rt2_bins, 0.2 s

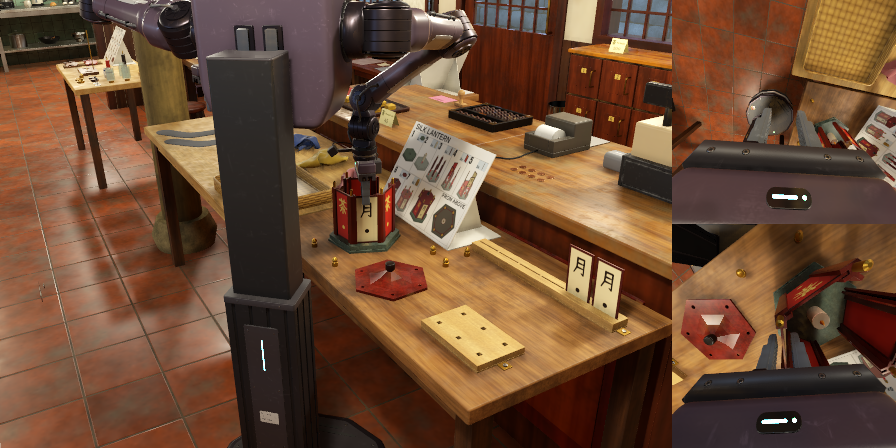R 381 -96 160, 0 0 -100, 93 35 0, 19. L 413 350 401, 0 -1 -100, 78 -63 0, 36. Base. Camera -1203 -502 826, 87 27 -41, 28 -96 -4

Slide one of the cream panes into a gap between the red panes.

0 128 128 129 128 128 128 188 128 128 128 128 128 128 172 128 128 128
